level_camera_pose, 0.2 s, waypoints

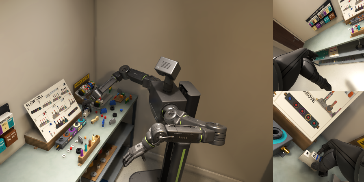R -330 1132 1601, 1 100 0, -96 0 29, 15, tips 13 20 105, 12 58 106, 6 37 55, -9 35 48, -18 35 44. L 60 842 797, 0 100 0, 98 0 21, 81, tips 13 10 103, 18 -89 104, 3 -90 105, -11 -90 102, -24 -88 86. Base. Camera 1193, 4 49 87, 100 -8 0
R418783650501600500404500529015t500500500i500500500m500500500r500500500l500500500 L515711449500600500598500521081t500500500i500500500m500500500r500500500l500500500 B500500500

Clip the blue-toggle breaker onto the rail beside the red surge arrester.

R418783650500600500404500529017i500501500m500500502r500499503l500498504
